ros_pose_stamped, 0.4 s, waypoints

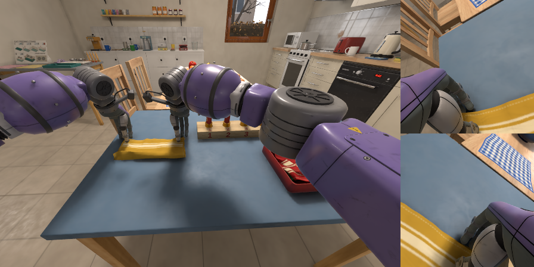R 672 58 23, -25 0 -97, 97 1 -25, 23, tips 15 27 124, 22 65 125, 4 66 125, -14 67 122. L 676 254 23, -25 -6 -97, -94 -24 26, 22, tips 15 -29 125, 22 -66 126, 4 -66 126, -13 -67 123. Base. Camera 234 -4 339, 82 -4 -57, -5 -100 0
right_pose: {position: {x: 0.6715, y: 0.0576, z: 0.0230}, orientation: {x: -0.698, y: -0.704, z: 0.091, w: 0.089}}
right_gripper: {position: 0.0233}
right_thumb: {thumb_x: 0.0152, thumb_y: 0.0271, thumb_z: 0.1243}
right_index: {index_x: 0.0219, index_y: 0.0646, index_z: 0.1253}
right_middle: {middle_x: 0.0037, middle_y: 0.0662, middle_z: 0.1255}
right_ring: {ring_x: -0.0137, ring_y: 0.0666, ring_z: 0.1224}
left_pose: {position: {x: 0.6763, y: 0.2542, z: 0.0230}, orientation: {x: 0.782, y: -0.610, z: -0.081, w: 0.104}}
left_gripper: {position: 0.0222}
left_thumb: {thumb_x: 0.0153, thumb_y: -0.0289, thumb_z: 0.1249}
left_index: {index_x: 0.0215, index_y: -0.0662, index_z: 0.1260}
left_middle: {middle_x: 0.0038, middle_y: -0.0660, middle_z: 0.1259}
left_ring: {ring_x: -0.0135, ring_y: -0.0673, ring_z: 0.1225}
base: {forward: 0.0000, left: 0.0000, turn_left: 0.000}

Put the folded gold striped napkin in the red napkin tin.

right_pose: {position: {x: 0.6778, y: 0.0575, z: 0.0257}, orientation: {x: -0.699, y: -0.704, z: 0.090, w: 0.089}}
right_gripper: {position: 0.0364}
right_thumb: {thumb_x: 0.0152, thumb_y: 0.0211, thumb_z: 0.1243}
right_index: {index_x: 0.0209, index_y: 0.0726, index_z: 0.1253}
right_middle: {middle_x: 0.0037, middle_y: 0.0722, middle_z: 0.1255}
right_ring: {ring_x: -0.0127, ring_y: 0.0726, ring_z: 0.1214}
left_pose: {position: {x: 0.6831, y: 0.2556, z: 0.0265}, orientation: {x: 0.782, y: -0.610, z: -0.080, w: 0.104}}
left_gripper: {position: 0.0369}
left_thumb: {thumb_x: 0.0153, thumb_y: -0.0209, thumb_z: 0.1239}
left_index: {index_x: 0.0205, index_y: -0.0722, index_z: 0.1250}
left_middle: {middle_x: 0.0036, middle_y: -0.0724, middle_z: 0.1254}
left_ring: {ring_x: -0.0125, ring_y: -0.0733, ring_z: 0.1215}
base: {forward: -0.0001, left: 0.0000, turn_left: 0.000}
